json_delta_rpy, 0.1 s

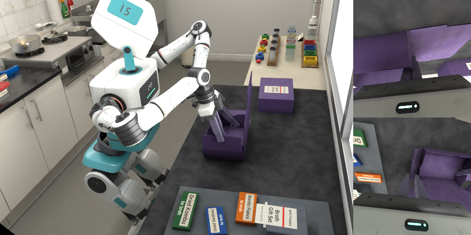R 484 -180 137, 27 8 -96, -2 100 7, 18. L 504 103 20, 68 2 -73, -4 100 -1, 3. Base. Camera 674 -1188 832, -29 81 -51, 95 29 -8

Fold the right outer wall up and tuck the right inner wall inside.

{"right": {"position": {"x": -2.6, "y": -23.7, "z": 5.1}, "rotation": {"roll": 1.8, "pitch": -0.1, "yaw": 1.0}}, "left": {"grip": 0.03}}
